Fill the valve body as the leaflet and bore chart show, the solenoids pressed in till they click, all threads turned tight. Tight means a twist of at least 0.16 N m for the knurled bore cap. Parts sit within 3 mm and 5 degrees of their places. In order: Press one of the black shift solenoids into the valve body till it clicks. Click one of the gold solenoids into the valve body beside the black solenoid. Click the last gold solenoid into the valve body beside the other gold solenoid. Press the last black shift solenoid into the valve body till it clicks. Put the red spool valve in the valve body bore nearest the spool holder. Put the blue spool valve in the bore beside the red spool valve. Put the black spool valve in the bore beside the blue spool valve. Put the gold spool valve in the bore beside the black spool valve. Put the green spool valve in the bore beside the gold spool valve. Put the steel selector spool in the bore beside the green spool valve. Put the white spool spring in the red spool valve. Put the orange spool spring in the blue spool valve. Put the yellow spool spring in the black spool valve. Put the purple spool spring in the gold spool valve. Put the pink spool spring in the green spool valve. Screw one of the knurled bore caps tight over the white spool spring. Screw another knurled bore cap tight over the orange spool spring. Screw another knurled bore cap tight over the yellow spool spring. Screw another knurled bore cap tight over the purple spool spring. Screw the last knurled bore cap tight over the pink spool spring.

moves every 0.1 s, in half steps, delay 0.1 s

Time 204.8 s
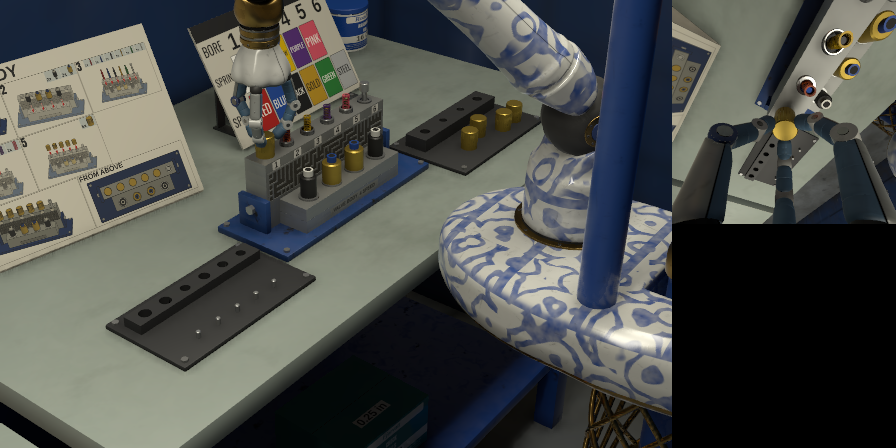C531 R471692636500600500582500443027t500479647i521511647m483510647e528602584

R500492500500416500500t500499499i500500499m498501500
R500494502500394500500t500498499i501501499m497502500
R500496500500386500500t500497500i502501500m497502500
R502498500502386500500t500497500m497502500
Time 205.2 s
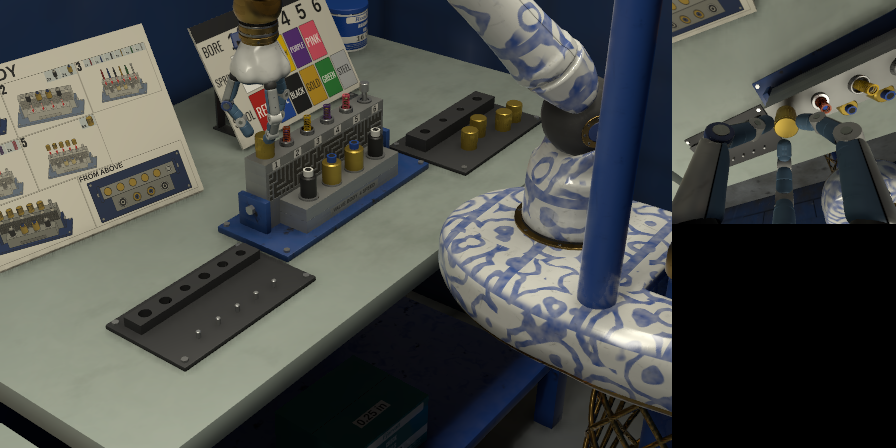C531 R471691636500600499599500514031t500477646i522512646m480512646e531598590

R502498500502384500500t500497500i500500501m497501500e512490520
R500498500500384500500t500498500
R500500502500386500500t500499501
R502500502500384500500
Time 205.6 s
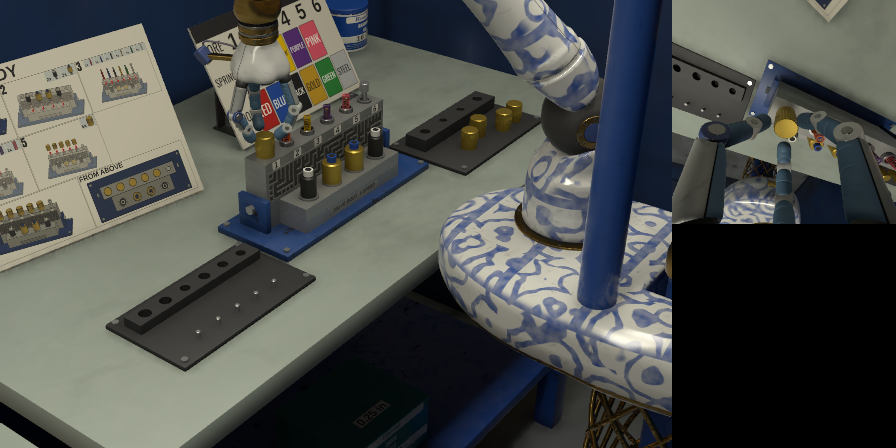C531 R471691636500600500551500586035t500475646i522512647m478513646e534596595

R502500500500384500500i500501500
R500500500502384500500
R500498500502384500500
R500498500500384498500
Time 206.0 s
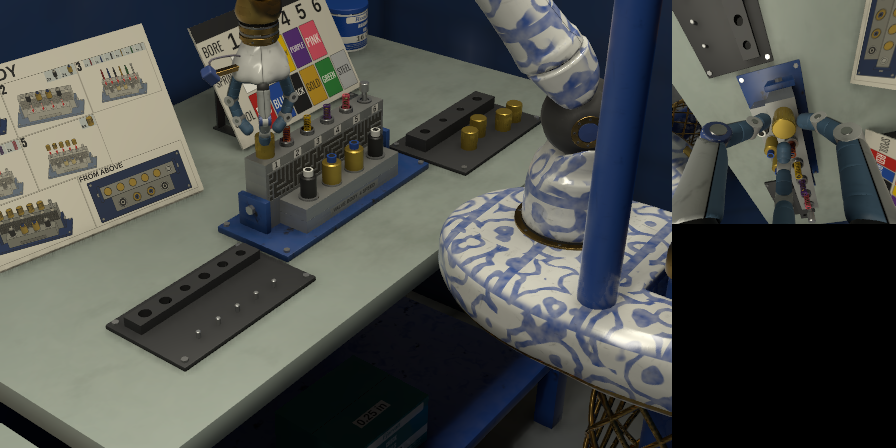C531 R471691636500600501465499593035t500475647i522513647m477513647e537594600

R500500500500384498500
R500500502500384500500
R502500500500384500500
R502500500500384498500
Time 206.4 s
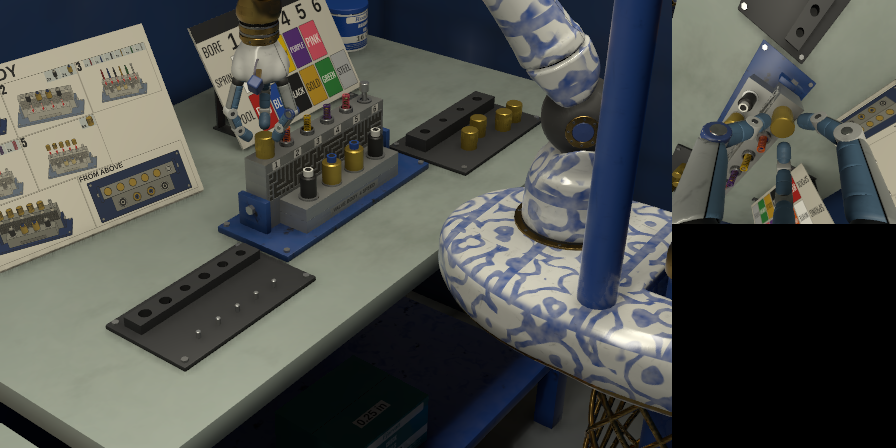C531 R471691636500600501405499531036t500475647i522513647m477513647e539593605

R500500502500384498500
R500500502500386500500e506498514
R500500500500384500500
R500500498500384500500
